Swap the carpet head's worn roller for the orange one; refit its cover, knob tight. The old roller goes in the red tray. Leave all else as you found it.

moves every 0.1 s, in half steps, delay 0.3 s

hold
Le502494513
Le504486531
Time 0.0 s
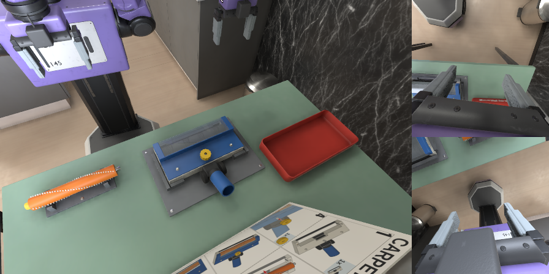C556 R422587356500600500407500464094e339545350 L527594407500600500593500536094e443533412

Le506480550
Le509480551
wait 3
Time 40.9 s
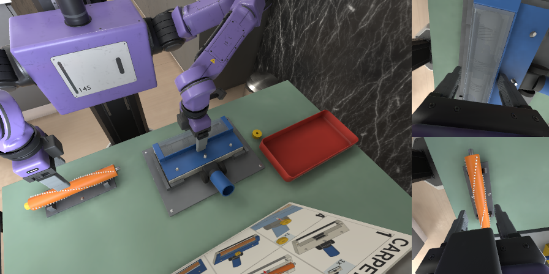C556 R421621302500600500548500412056e338559311 L500637341500600500548500412074e538562413

L500500500500500500460
L500500500500500500490
L500500500500500500490
L500500500500500500490
hold
hold
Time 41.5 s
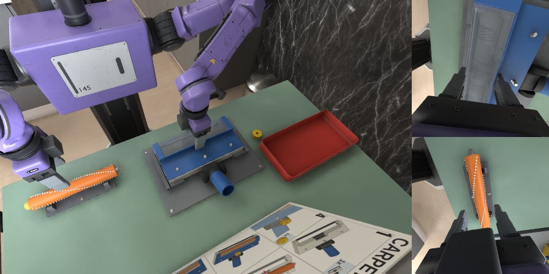C556 R421621302500600500548500412056e338559311 L500637341500600500548500412056e538562413

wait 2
L500484500
L501466502
L504450505
L513446514
L539458535e513518556
L568476559
L587492576
L594500582e531602603
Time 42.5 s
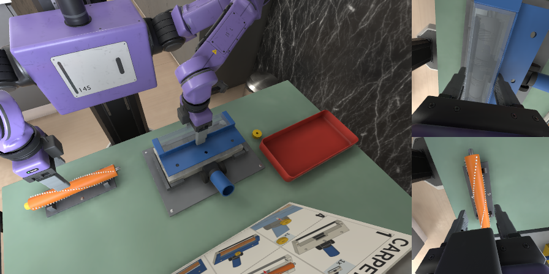C556 R421621302500600500548500412056e338559311 L501630342500600500548500412056e537560416

L595502583e526626596
L595502583e515640584
L597500583
L598502584
L598500584e478602561
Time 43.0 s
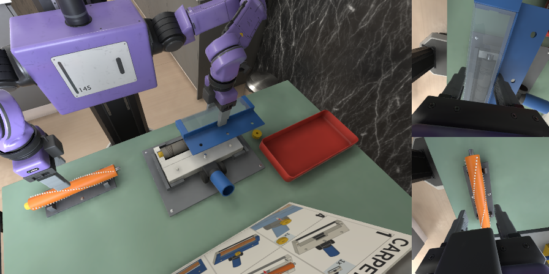C556 R421621302500600500548500412056e338559311 L518627357499600499548500412056e543578438

L595500583e472582553
L595500583e469554550
L595502583e466532554
L591512579e465522552
L581526572e467516547
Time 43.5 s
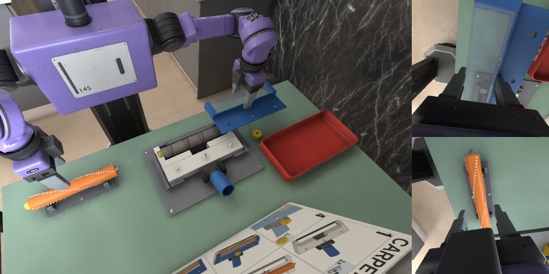C556 R421621302500600500548500412056e338559311 L540627376499600499548500412056e540605453

L557550550e471520536
L531572527e473524528
L511576510e478528519
L504566503
L501550502
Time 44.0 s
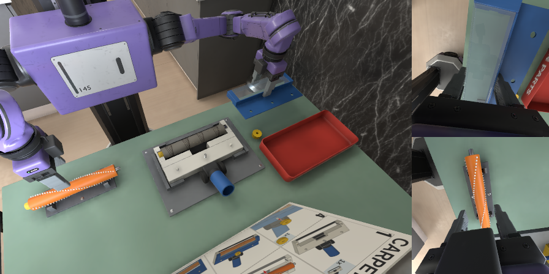C556 R421621302500600500548500412056e338559311 L558631392499600500548500412056e533611464

L500536500
L500520500
hold
L500502500
hold
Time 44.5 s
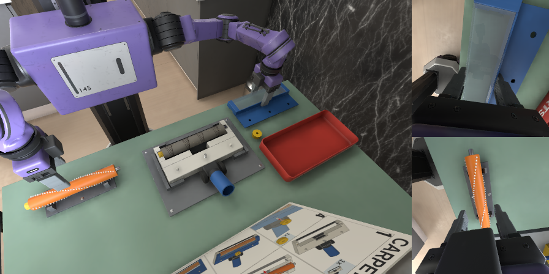C556 R421621302500600500548500412056e338559311 L560645394500600501548501412056e529617467

hold
L500500500500500500516
hold
hold
hold
L498496501
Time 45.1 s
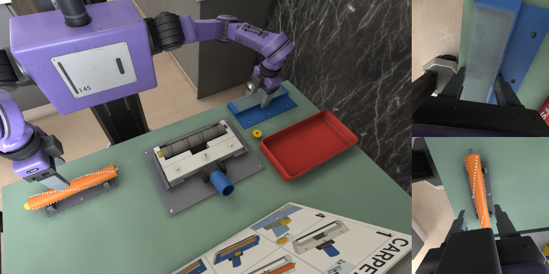C556 R421621302500600500548500412056e338559311 L560646394500600500548500412072e529618467

L500478500
L500452500
L500422500
L496404497500500500497
L478400482
L458410462500500500492
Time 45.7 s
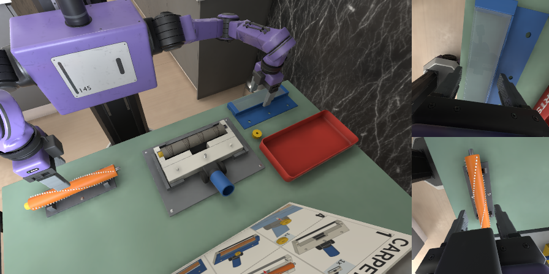C556 R421621302500600500548500412056e338559311 L560641394500600500548500412072e529616467

L432440441
L417470427501500502495
L406494418
L405502417501500502494
L402504416
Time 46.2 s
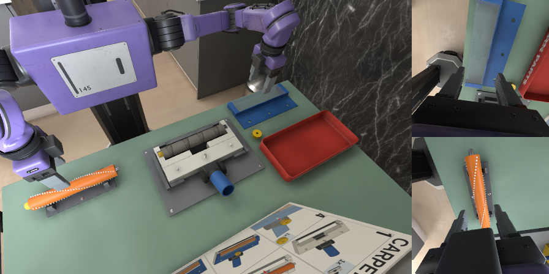C556 R421621302500600500548500412056e338559311 L552622386501600500548500412057e535604462

R500502500500500500496 L402504416498500501496
R501518502 L402504416
R501538502 L402506416
R501558502500502500500 L404504415
R503568501 L404506415
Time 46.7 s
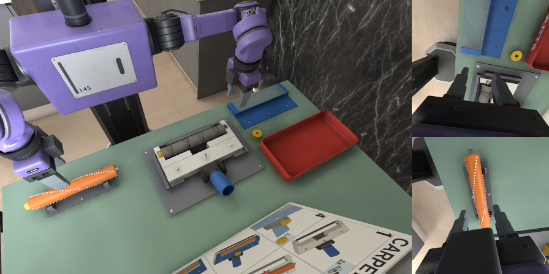C556 R421621302500600500548500412052e338559311 L530622368500600501548501412048e543595447

R503570501 L406504418
R501564502500500500497 L410504423
R500552500 L428504437
R500540500 L449504453498500501500e491486434
R500524500 L472502473
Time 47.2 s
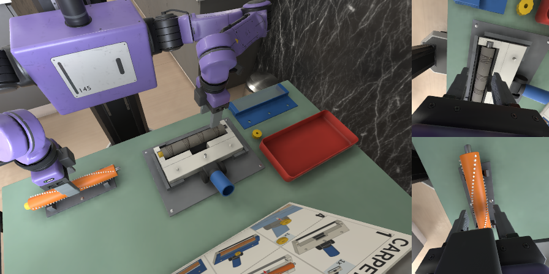C556 R422635302500600500547500412049e340562307 L509623349500600501548501412048e547584424

hold
hold
R500498500500500500460
R500500500500500500460
R500500500500500500462
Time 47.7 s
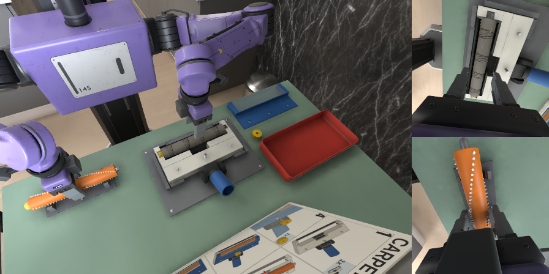C556 R422642302500600500547500412049e341565305 L500624341500600501548501412048e545580411

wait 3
L500518500
L501538502
L499556503
L499562503
L501558502
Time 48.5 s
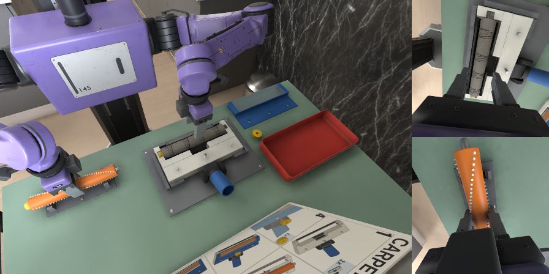C556 R422641302500600500547500412034e341565305 L500624341500600500548500412048e545581411

L500552500
L500544500
L500536500
L500522500
Le502512499
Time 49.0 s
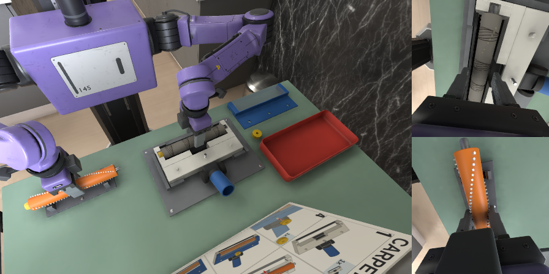C556 R422641302500600500547500412034e341565305 L500637341500600500548500412048e546586411

hold
L500500500500500500460
L500500500500500500460
L500500500500500500460
L500500500500500500490
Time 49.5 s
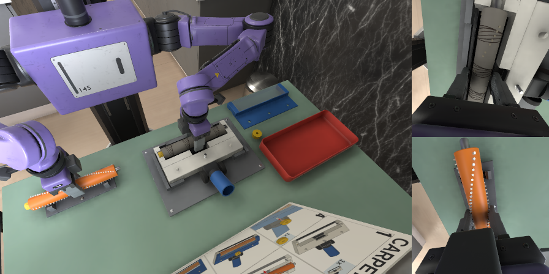C556 R422641302500600500547500412034e341565305 L500642341500600500548500412048e547588411

L500500500500500500490
L500500500500500500490
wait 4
L500480500
R500496500 L500460500
R500478500 L500438500
R503454501 L504428500
R519434511 L528424502
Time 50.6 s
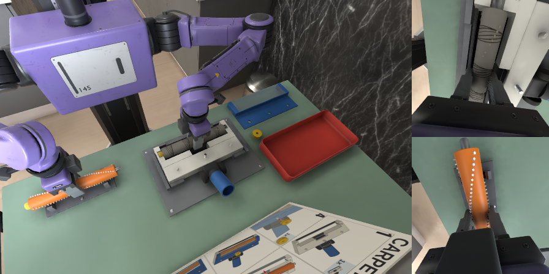C556 R422641302500600500547500412034e341565305 L500641341500600500548500412034e547588411

R542430522 L558432506
R573448538 L592454507e504506542
R600474548 L613480509e506518546
R615494556 L623496508e506526541
R619500559 L625500507
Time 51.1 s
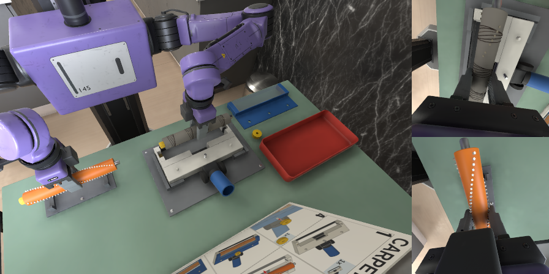C556 R425632303500600500547500412034e343561307 L504626342500600500548500412034e546582414

R617502560501498497500 L623500508
R617502560 L621500509
R618500561 L621500509
R620500561 L623500508
R620500561 L622500506
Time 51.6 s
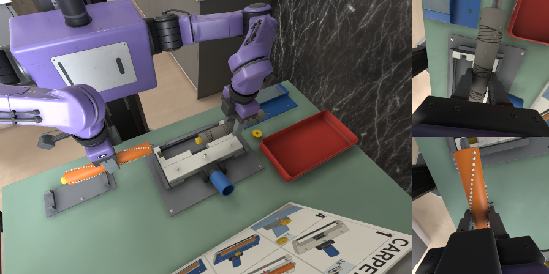C556 R449628315499600500547501412034e368556306 L530623343499600500548501412034e547587424

R619502559 L623500508e502510495
R619500559 L623500508e502508486
R616502558 L623500508e501506479
R612506555 L622500506e502502471
R599512550 L620504505
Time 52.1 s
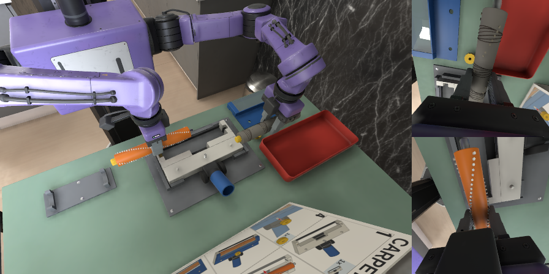C556 R475628329499600500548501412034e395558312 L558623345499600500548501412034e547588426

R569528534 L609518506
R536538516 L593534505
R512532503 L558544501
R501516497499498498500 L526542499
L506530499
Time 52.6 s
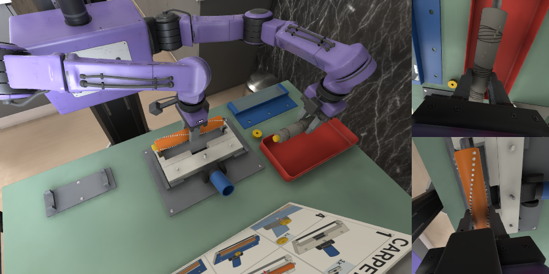C556 R498631341499600501548501412034e417564326 L585624347498600500548501412034e547589419

hold
R498498501
hold
hold
hold
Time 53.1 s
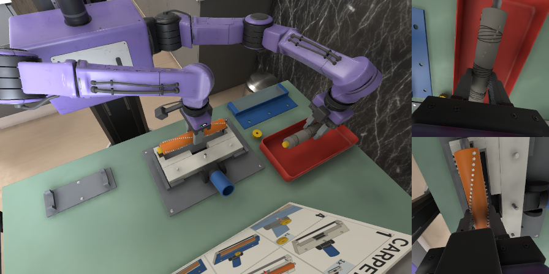C556 R500635342500600500549500413034e418567326 L593632348500600500548500412034e548591417

hold
L497498499
hold
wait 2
L498518501
L498538501
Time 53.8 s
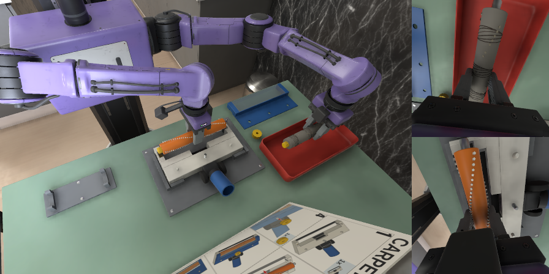C556 R500635341500600500549500413034e418567326 L592632347500600500548500412034e548591417

L498550501
L500546500
L500538500
L500528500
L500518500
hold
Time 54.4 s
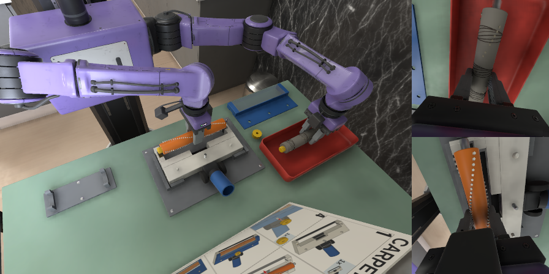C556 R500635342500600500549500413034e418567326 L592640347500600501548501412034e548593418

hold
L498498501
hold
L498498501499500498516
hold
hold
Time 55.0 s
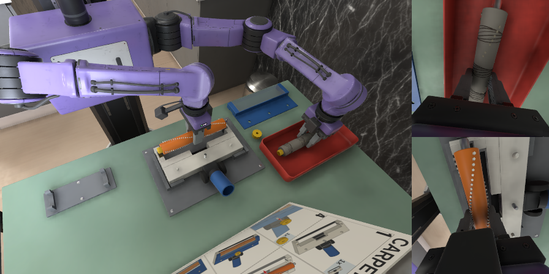C556 R500635342500600500549500413034e418567326 L592644347500600500548500412034e548594418

hold
L500496500
L500474500e500498496
L498448501500500500503e498490496
L489424514e500486509
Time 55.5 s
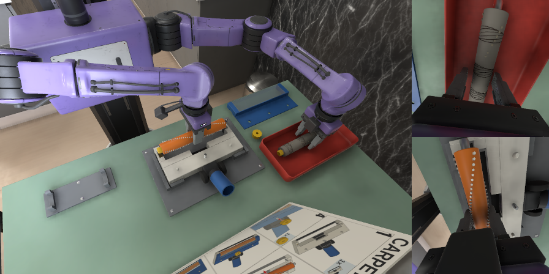C556 R500635342500600500549500413034e418567326 L592644347500600500548500412050e548594419

L474416534501500502509
L455436563
L438466589500500500508
L426490606
L423500612501500502504
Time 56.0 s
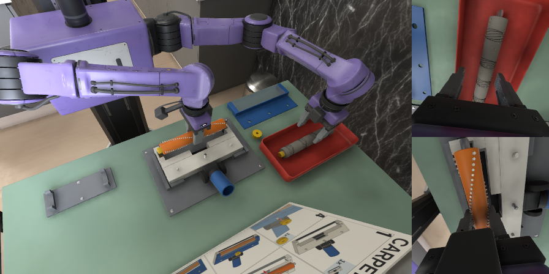C556 R500635341500600500549500413034e418567326 L591632350500600500548500412062e548592421

L422500610
L422502610
L423502608e453534602
L426502601e447530594
L440500584e454520571
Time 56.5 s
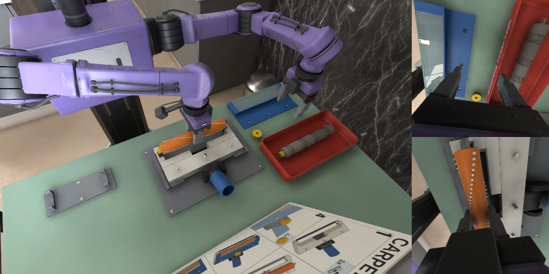C556 R500635342500600500549500413034e418567326 L575628371501600499548498412074e543596446

L454502562e461514554
L474502534
hold
hold
L498500501
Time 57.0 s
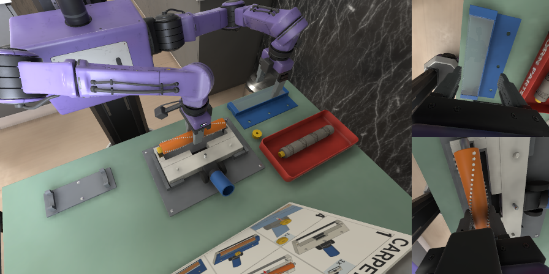C556 R500635342500600500549500413034e418567326 L561628392501600499548499412074e533603466

hold
L498502501
L500518500
L501536502
L501552502
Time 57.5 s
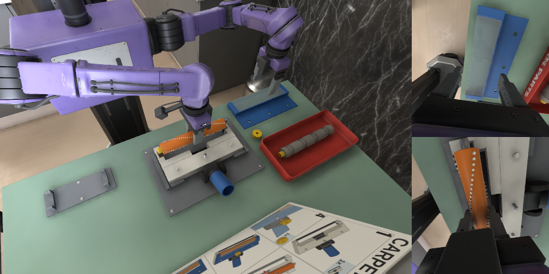C556 R500635342500600500549500413034e418567326 L559628394500600500548500412074e532603467

L502558504
L501554502500502500500
L500548500
L500542500
L500536500
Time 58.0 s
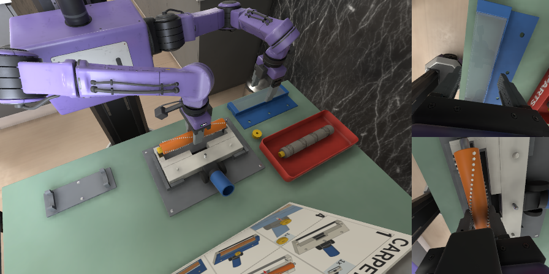C556 R500635342500600500549500413034e418567326 L560637394500600500548500412074e530605469

L500522500
hold
hold
L498500501500500500460
L498500501500500500460
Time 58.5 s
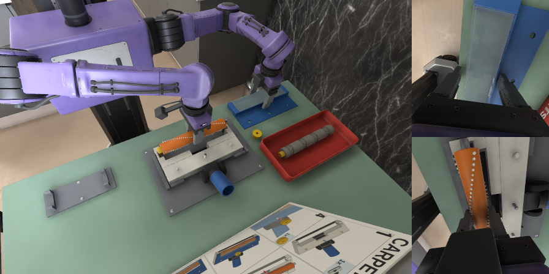C556 R500635342500600500549500413034e418567326 L560646394500600500547500412074e529608470

L500500500500500500460
L500500500500500500490
L500500500500500500490
L500500500500500500490
hold
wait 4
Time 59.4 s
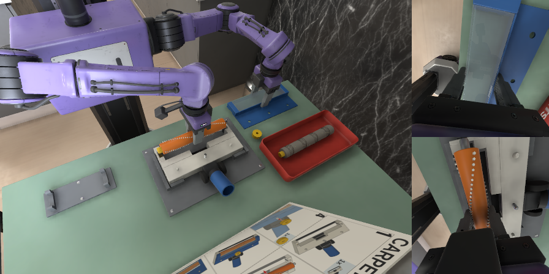C556 R500635342500600500549500413034e418567326 L560646394500600500547500412056e528608470

R500500500
R502504499500502500500
R501508497
R501512497
R499512498
R500512500
R500512500
R500514500
R500514500
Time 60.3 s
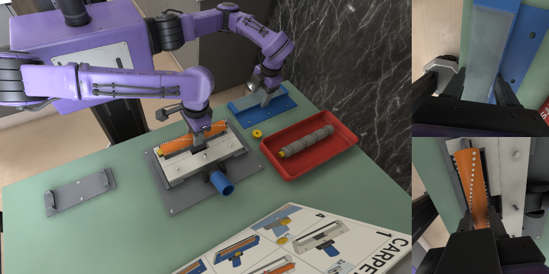C556 R500637341500600500548500412034e419568326 L560646394500600500547500412056e528608470

R500512500
R500512500
R500512500
R498512501
R500508500
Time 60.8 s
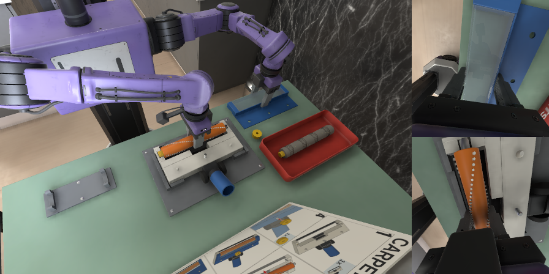C556 R500640341500600500548500412034e419569325 L560646394500600500547500412056e528608470

R500504500
hold
hold
R500502500500500500513 L500476500
R500498500 L500452500
R500478500 L499418498
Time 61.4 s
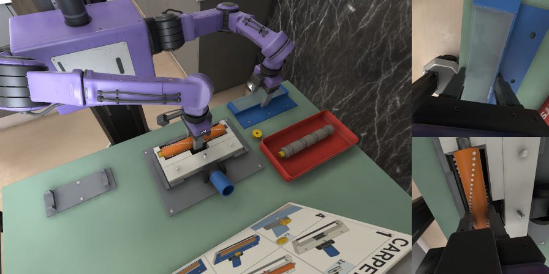C556 R500642341500600500548500412034e419570325 L560646394500600500547500412056e529608470

R498452501 L490402494
R497426499 L466412470
R489414496 L438438448
R464420480e459450493 L417468427
R432438459e432446468 L406486418
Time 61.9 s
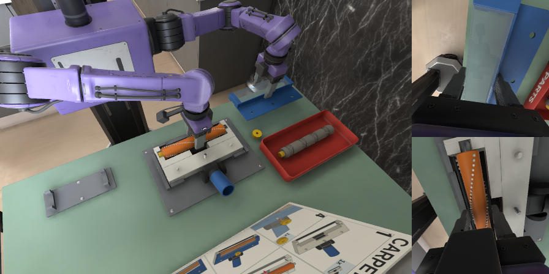C556 R500637341500600500548500412047e419569325 L559632393500600500547500412056e530605468

R407462444 L402496416
R395480437 L400498415
R390492435 L401500417
R390494435 L402500416
R388496436 L402500416
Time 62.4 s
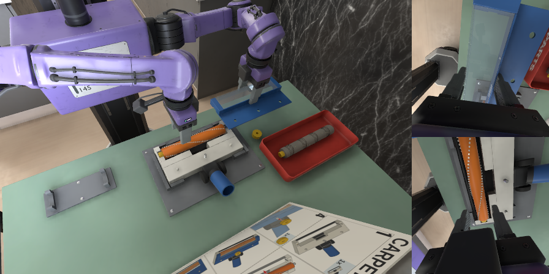C556 R488623334501600500548500412047e408558321 L541626377500600500547500412056e538599458

R389496438 L402498416
R388496436 L402498416
R390494437 L402500416e509474379
R393494438 L406502418e501478380
R399496442 L414508426e495488392
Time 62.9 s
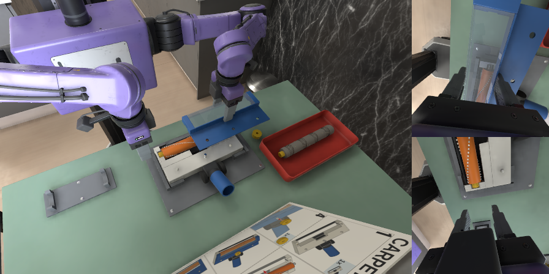C556 R464621320501600500548499412047e384554310 L519626358500600501547501412056e546593437

R418496453 L440520449
R440498467 L468532471
R467500482 L490526489
hold
hold
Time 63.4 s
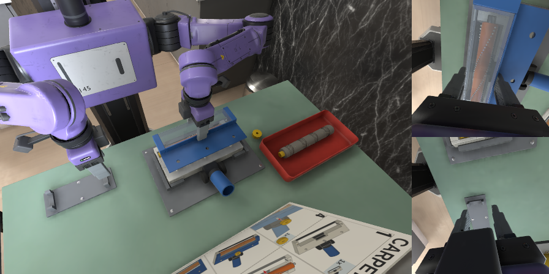C556 R442620307501600500548500412047e360555307 L501628342500600501547501412056e547588412

L500500500
hold
hold
hold
hold
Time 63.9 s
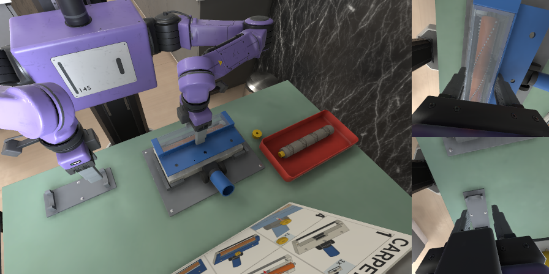C556 R440620305500600500548500412047e356555307 L500631342500600500547500412056e547590410

L502500499
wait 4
L498504501
L498508501500498500500
L498512501
L500512500
L500512500
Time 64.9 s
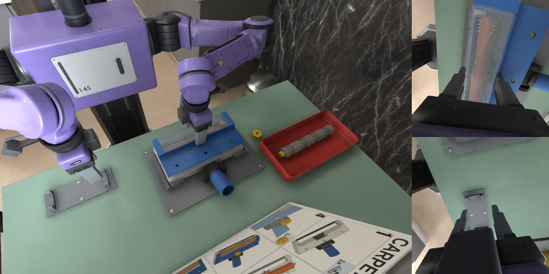C556 R440620306500600500548500412047e356555307 L500632342500600500547500412056e547590410

L500512500
L500512500
L501512502
L501512502
L501512502
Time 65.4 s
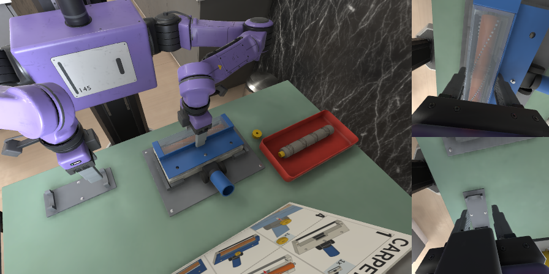C556 R440620305500600500548500412047e356555307 L500634342500600500548500412056e547591410

hold
L500504500
hold
hold
L499502503500498500516
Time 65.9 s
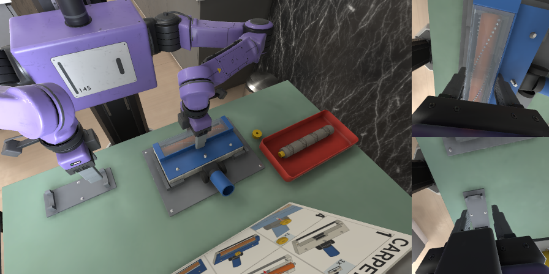C556 R440620305500600500548500412047e356555307 L500637341500600500547500412056e547592411

hold
hold
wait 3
L500500500
hold
hold
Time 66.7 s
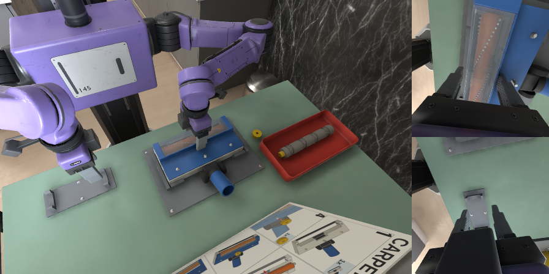C556 R440620305500600500548500412047e356555307 L500637342500600500548500412072e547592411

L500482500
L502460499500500500496
L520442504500484500500
L546440509502460499494e502480528
L579456518500432500500
L605476521500410500495
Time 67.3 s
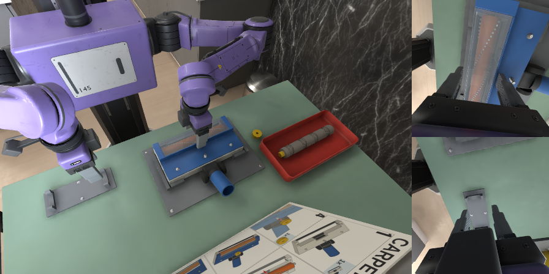C556 R440620306500600500548500412047e356555307 L500633342500600500549500413068e547591411

L620494525500398500500
L626498527502392499500
L626500527502392499500
L624500528502392499500e497514550
L621502527499394498500e496516539
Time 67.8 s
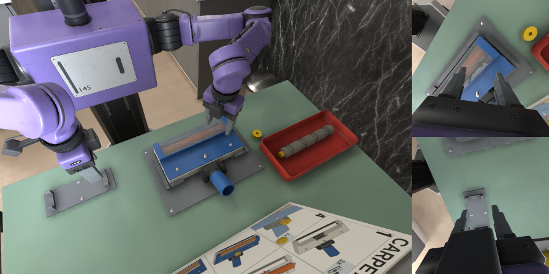C556 R440620306500600500548500412047e356555307 L521626346500600500589500455057e547588422

R500498500 L618508524501398497497
L590520517501422497500
L553532510502454499500
L520532506499482498500
hold
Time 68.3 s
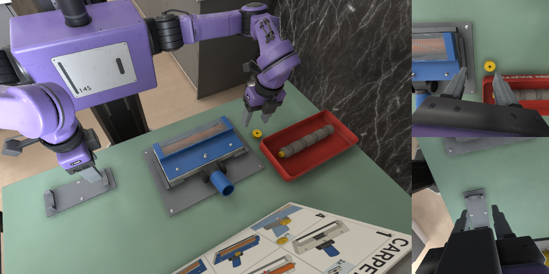C556 R440620306500600500548500412047e356555307 L548626352500600500594500535054e547591433

L500506500
L500500500500500500500
hold
L500502500500500500492
L500516500
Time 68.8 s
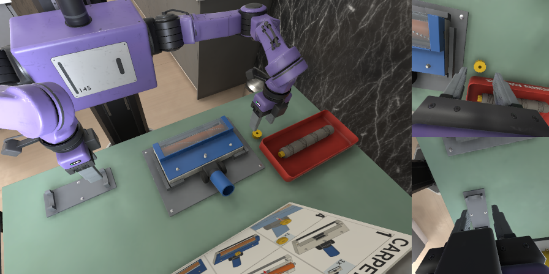C556 R440620306500600500548500412047e356555307 L552631353500600500588500548054e546592435

L500538500
L499556498
L501562497
L500556500
L500548500
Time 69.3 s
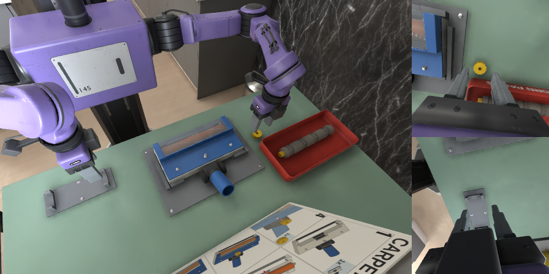C556 R440620306500600500548500412047e356555307 L552635353500600500588500548046e546593435

L498532501
L500518500
hold
L500500500500500500460
L500498500500500500460
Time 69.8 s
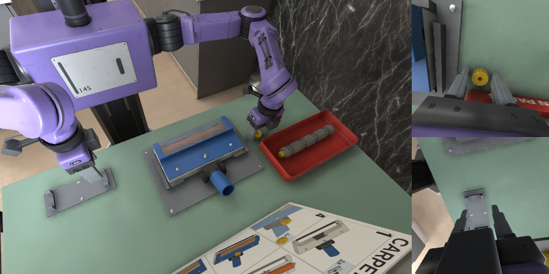C556 R440620306500600500548500412047e356555307 L552646353500600500588500548046e546595436

L500498500500500500490
L500500500500500500490
L500500500500500500490
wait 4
L500478500500498500500
L498454501500494500500
L496422497500476500500
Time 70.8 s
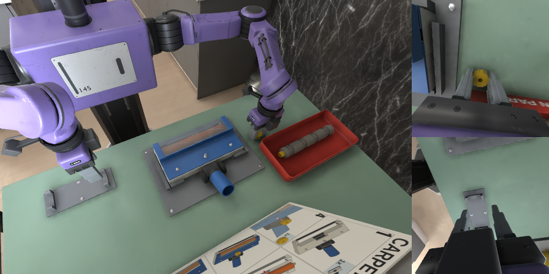C556 R440620306500600500548500412047e356555307 L552646353500600500588500548031e546595436

L488408494500456500500
L463416478500432500500e503476470
L435440460502416499500
L410470445503410501500
L400488439500410500500
